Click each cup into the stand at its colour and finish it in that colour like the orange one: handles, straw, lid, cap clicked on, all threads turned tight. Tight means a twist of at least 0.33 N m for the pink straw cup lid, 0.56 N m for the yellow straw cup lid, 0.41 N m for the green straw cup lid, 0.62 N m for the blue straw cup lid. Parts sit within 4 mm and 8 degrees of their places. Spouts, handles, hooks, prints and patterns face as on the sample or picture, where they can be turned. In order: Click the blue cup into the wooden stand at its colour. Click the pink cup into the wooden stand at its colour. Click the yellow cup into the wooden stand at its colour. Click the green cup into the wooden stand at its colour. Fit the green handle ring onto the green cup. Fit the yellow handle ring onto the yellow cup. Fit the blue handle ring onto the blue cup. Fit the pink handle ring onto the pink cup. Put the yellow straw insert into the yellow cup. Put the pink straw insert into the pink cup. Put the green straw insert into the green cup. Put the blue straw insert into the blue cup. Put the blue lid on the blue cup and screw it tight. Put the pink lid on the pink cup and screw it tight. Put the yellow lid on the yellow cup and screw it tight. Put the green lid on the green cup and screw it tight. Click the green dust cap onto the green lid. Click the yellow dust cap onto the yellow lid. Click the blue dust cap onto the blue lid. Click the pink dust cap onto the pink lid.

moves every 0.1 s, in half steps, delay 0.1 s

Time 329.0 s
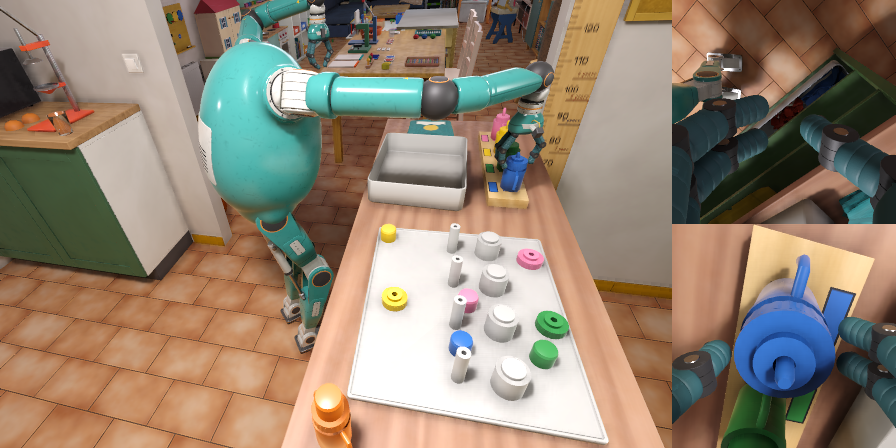C537 R619631488502600499403501475065t500459646i512540647m488540646e550571459 L475592641500600500585500552019t500519645i512483647m488483647e408555666

R498500500498396500500
R498500500498396500500
R500500500498396500500
R500502502498396500500
R500500502498396500500
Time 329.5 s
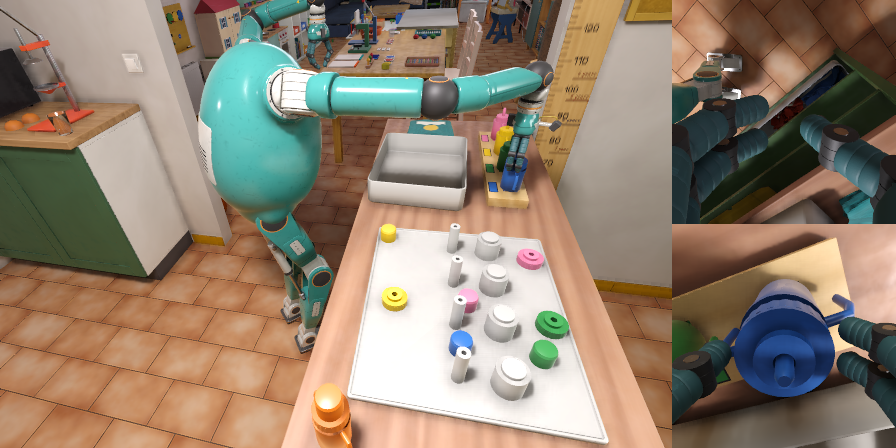C537 R619631488502600499458500409065t500459646i512540647m488540646e550571459 L475592641500600500585500552019t500519645i512483647m488483647e408555666

R498500500498396500500
R498500498498396500500
R500500498498396500500
R500500500498404500500
R500500500498440500500
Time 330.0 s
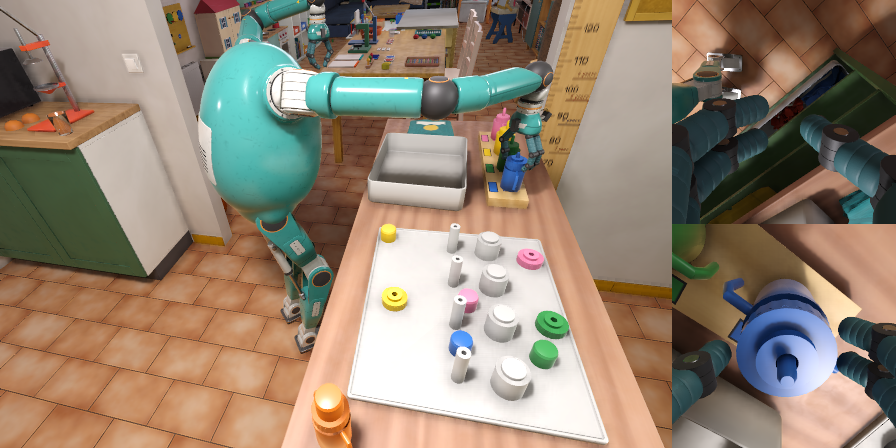C537 R619631488501600500552499414065t500459646i512540647m488540646e550571458 L475592641500600500585500552019t500519645i512483647m488483647e408555666

hold
R500500500500496500500
hold
hold
R500500500500502500500t500504500i500496500m500496501
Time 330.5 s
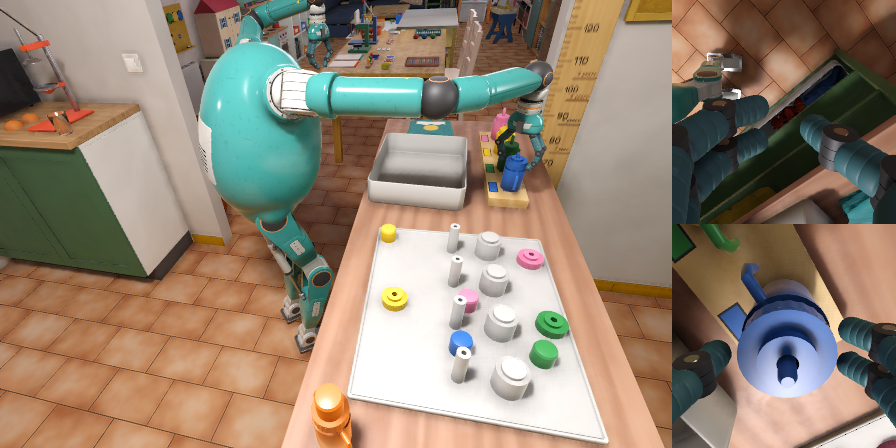C537 R619631488501600499573498432065t500459646i512540647m488540646e550571459 L475592641500600500585500552019t500519645i512483647m488483647e408555666

R500500500500504500500t500512500i500488500m500488501
R500500500500506500500t500512500i500488500
R500500500500508500500t500504500i500497500m500497500
R500502500500516500500t500509497i500493498m500492498
R500504502502546500500t500525492i500481495m500481495
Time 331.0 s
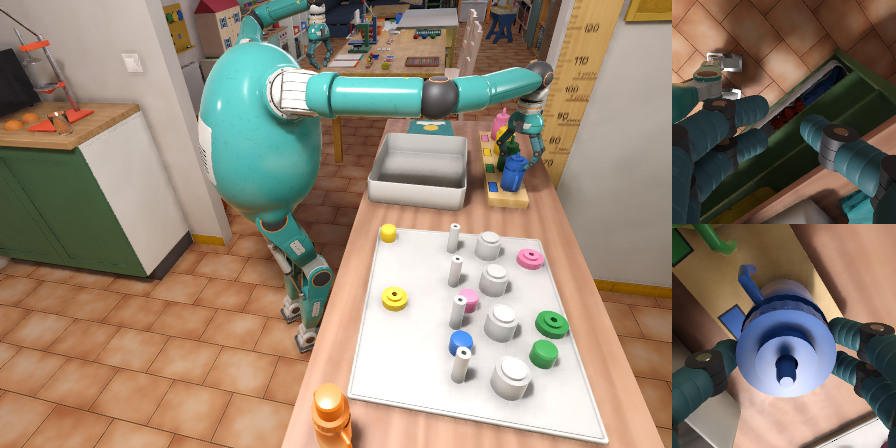C537 R619631488502600499570498429051t500466646i512533647m488534648e550571459 L475592641500600500585500552019t500519645i512483647m488483647e408555666

R500504500502574500500t500538483i500470490m500470490
R500506500502588500500m500470490
R500506500502590500500t500538483i500468490m500468490
R500506500502590500500m500468490
R500506500502590500500
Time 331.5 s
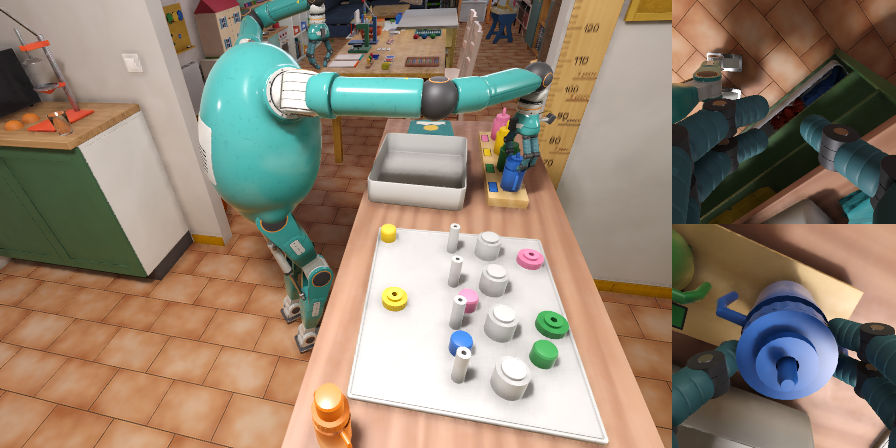C537 R619631488502600499513499401047t500469645i512532646m488533646e550571459 L475592641500600500585500552019t500519645i512483647m488483647e408555666

R500506500502592502500
R500506498504592501500
R500506498504590499500
R500506498504590499500
R500504498504590499500
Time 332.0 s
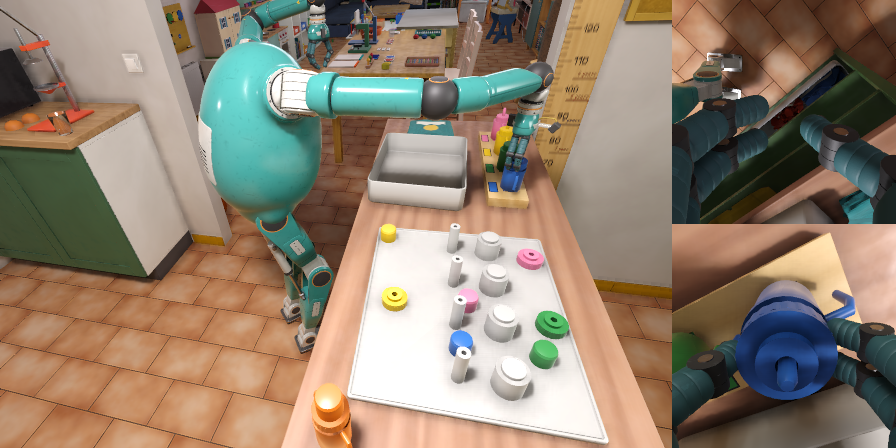C537 R620631488501600499428500431047t500468645i512532646m488533646e550572460 L475592641500600500585500552019t500519645i512483647m488483647e409555666

R498504498504592499500
R498504498502592498500
R498506498502590498500
R498506498504590497500
R500504498504590497500
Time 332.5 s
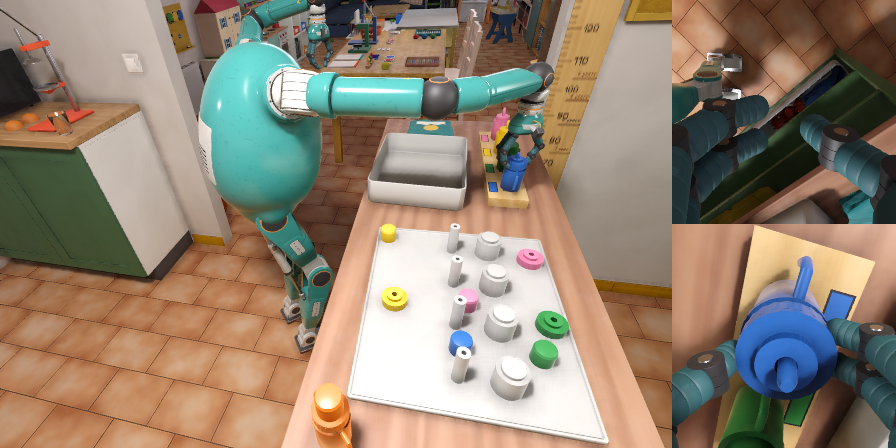C537 R620631488501600499400501501047t500468645i512532646m488532646e550572460 L475592641500600500585500552019t500519645i512483647m488483647e409555666

R500506498502590498500
R498506500502590498500
R498504500502592498500
R498506500502592500500
R498506500500580500500
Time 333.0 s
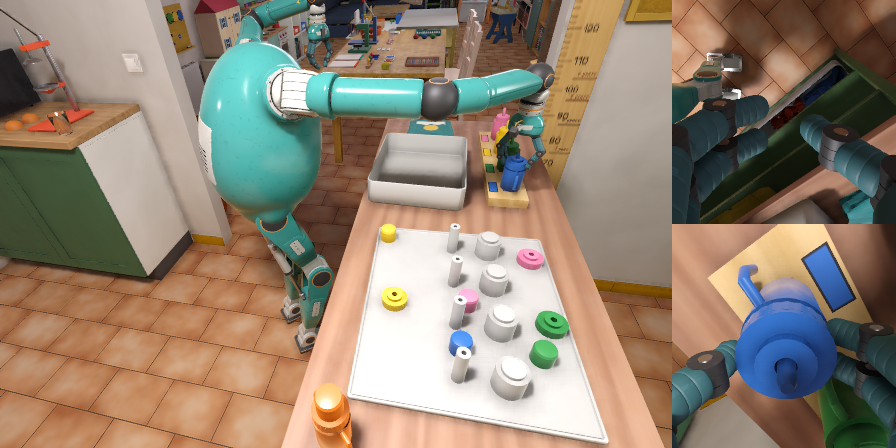C537 R620632488501600500435501576047t500468645i512532646m488532646e550572459 L475592641500600500585500552019t500519645i512483647m488483647e409555666

R498504500500556498500
R498506500500536498500
R498506500500528500500
R498506500498526500500
R498506502498528500500
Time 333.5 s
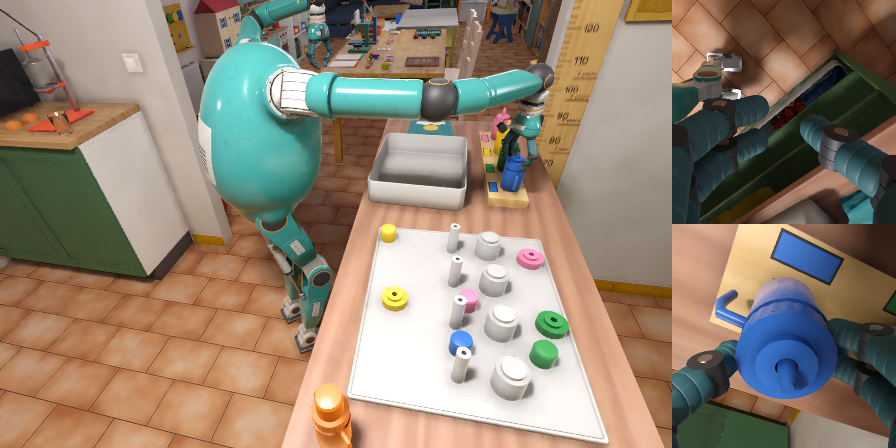C537 R619632488502600501483500598047t500468645i512532646m488532646e550572458 L475592641500600500585500552019t500519645i512483647m488483647e408555666

R498506500498528500500
R498508500500526500500
R498506500500526500500
R498506500500528500500
R498508502498528500500
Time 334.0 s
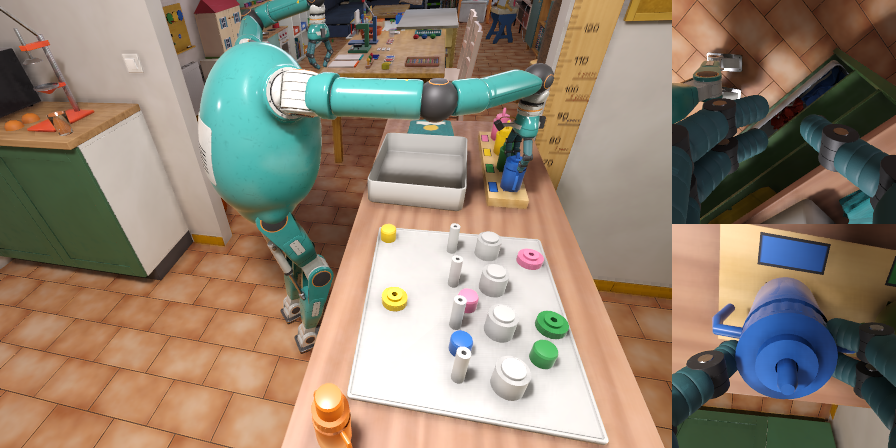C537 R619632488502600500506500600047t500468645i512532646m488532646e550572458 L475592641500600500585500552019t500519645i512483647m488483647e408555666

R498506502498528500500
R498506500500528500500
R498508500500528500500
R498508500500526502500
R498506502500520502500
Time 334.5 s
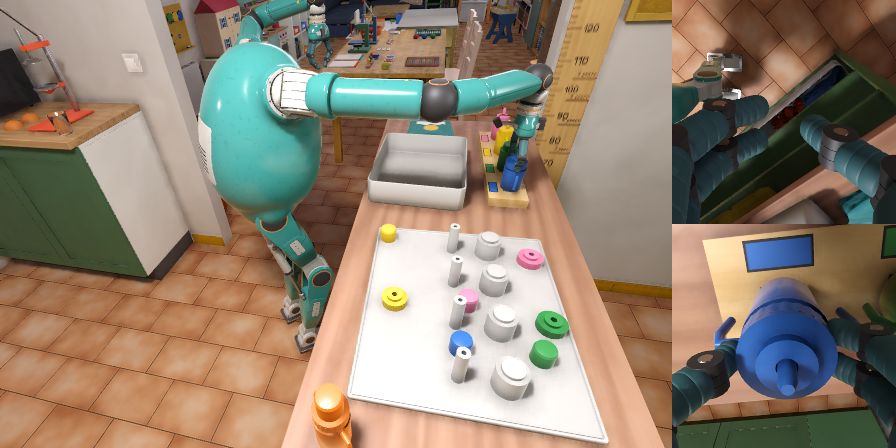C537 R619632488502600500530499595047t500468645i512532646m488532646e549572458 L475592641500600500585500552019t500519645i512483647m488483647e408555666

R500500500500498500500
hold
hold
hold
hold
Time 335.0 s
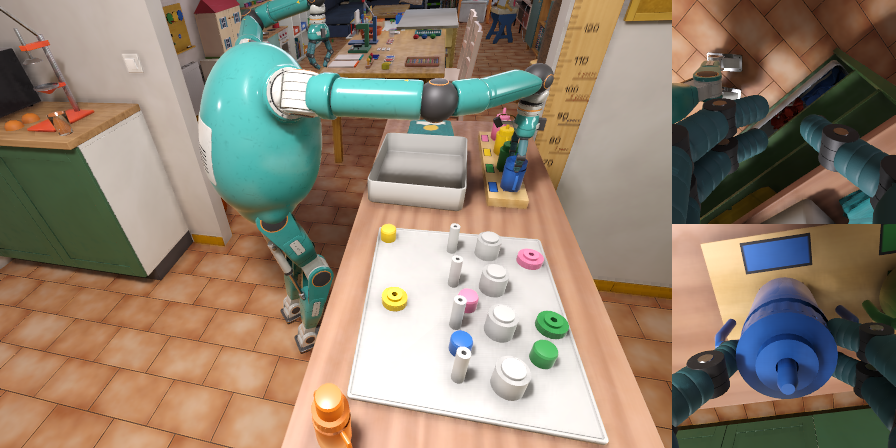C537 R619632488502600500532499595047t500469645i512532646m488533646e549572458 L475592641500600500585500552019t500519645i512483647m488483647e408555666

R500502500500504500500t500531488i500475493m500474493
R500502500500508500500t500513497i500490498m500490498
Rt500499500i500501500m500501500
Rt500498500i500502500m500502500
Rt500497500i500503500m500503500
Rt500497500i500504500m500503500
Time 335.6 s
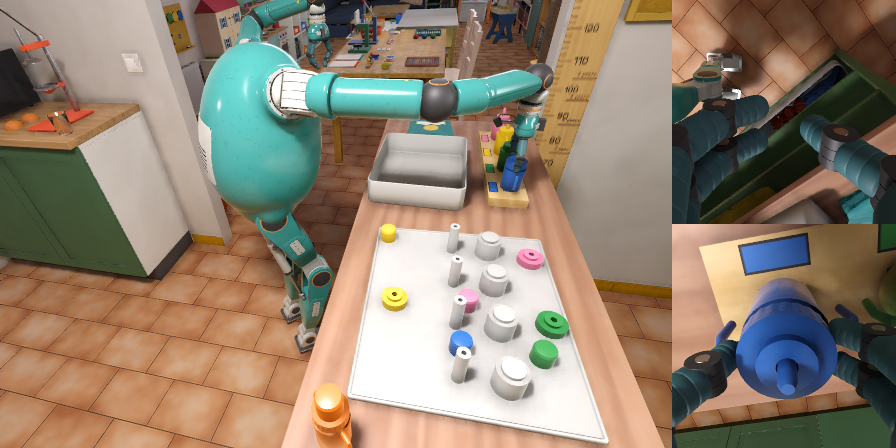C537 R619632488502600500535499594051t500466645i512534646m488535646e549572458 L475592641500600500585500552019t500519645i512483647m488483647e408555666

Rt500492500i500508500m500508500
Rm500506500
Ri500505500m500504500
hold
R500490500t500498500i500502500m500502500
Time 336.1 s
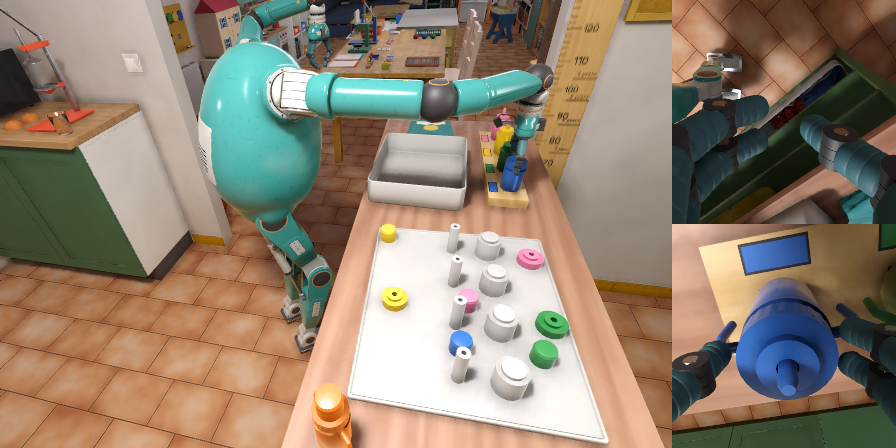C537 R619632488502600500535499594066t500458645i512541646m488541646e549572458 L475592641500600500585500552019t500519645i512483647m488483647e408555666

R500476500
R499452496500494500500
R496426484500484500500
R492426459500464500500
R486452425498438500500
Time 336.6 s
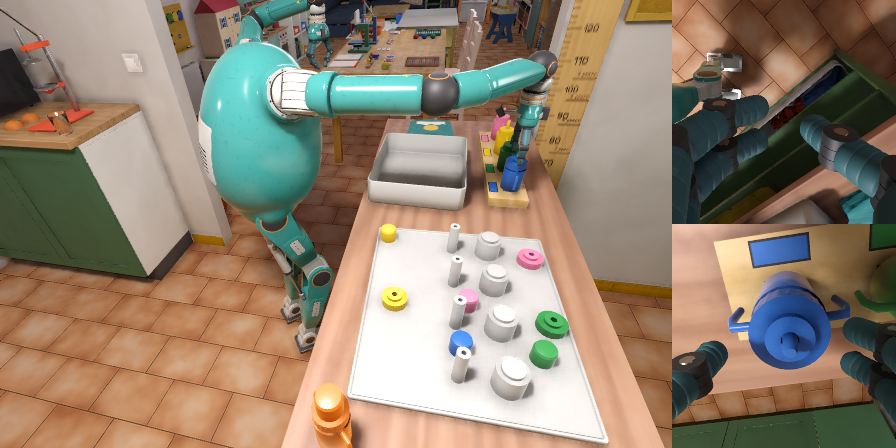C537 R619622486502600500530499595069t500457645i512543646m488543646e549568457 L475592641500600500585500552019t500519645i512483647m488483647e408555666

R481480408498420500500
R481498408498414502500
R484504413498414502500
R485506419500414500500
R485508423500414500500
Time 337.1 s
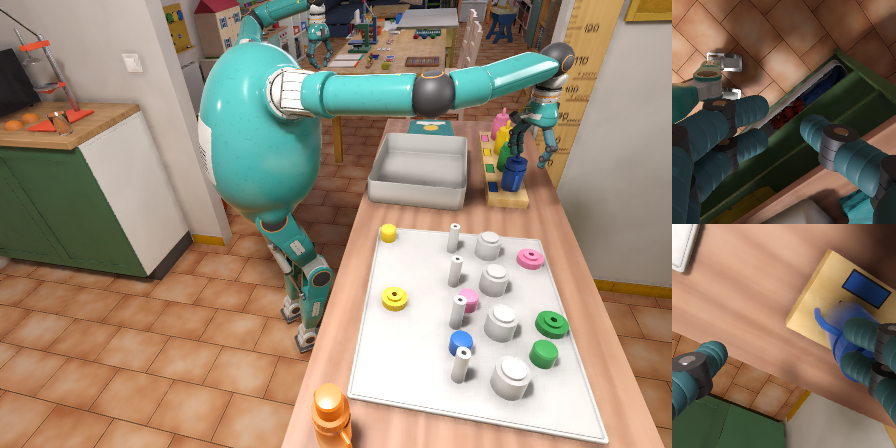C537 R614616461501600501454500589069t500457645i512543646m488543646e541563440 L475592641500600500585500552019t500519645i512483647m488483647e408555666

R485508423498414500500
R486508425498414500500
R486508427498412500500
R486510427498412500500
R486512427498414500500
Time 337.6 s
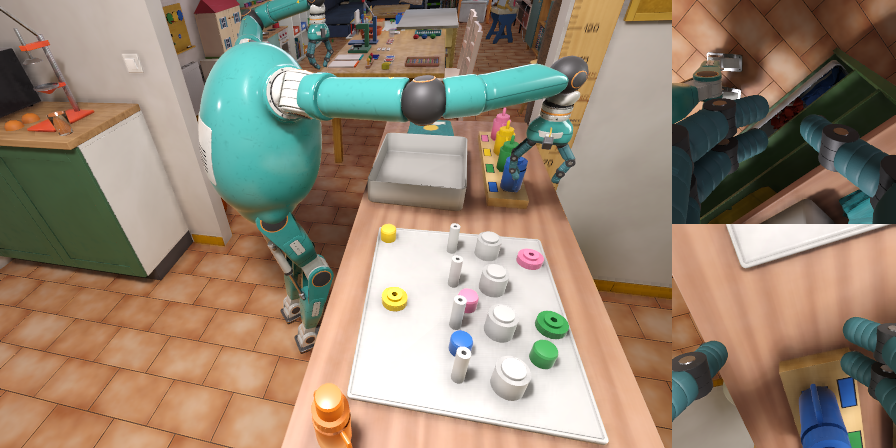C537 R611618443500600501406500535069t500457645i512543646m488543646e537563433 L475592641500600500585500552019t500519645i512483647m488483647e408555666

R486518427498414498500
R486524425498414498500
R486536429500414500500
R489552437500412500500
R491570451498416500500
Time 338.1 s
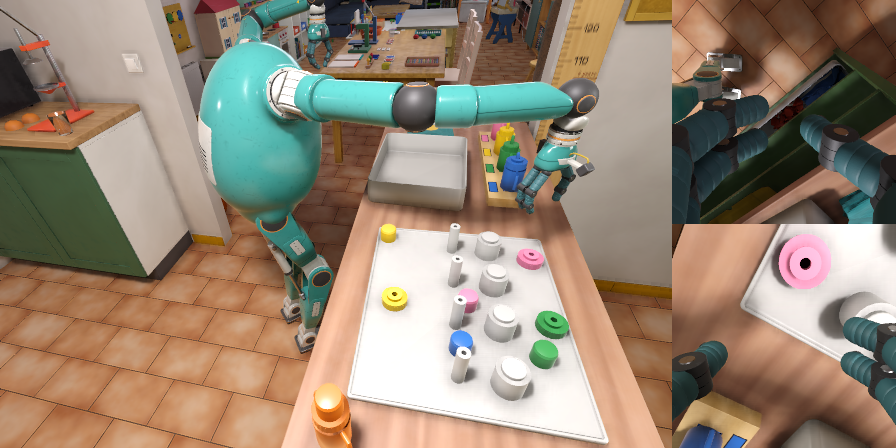C537 R607624423500600500410500456069t500457645i512543646m488543646e532564427 L475592641500600500585500552019t500519645i512483647m488483647e408555666

R493582465498422500500
R497582476498436498500
R498572488500458498500
R499552494500478500500
R500536500
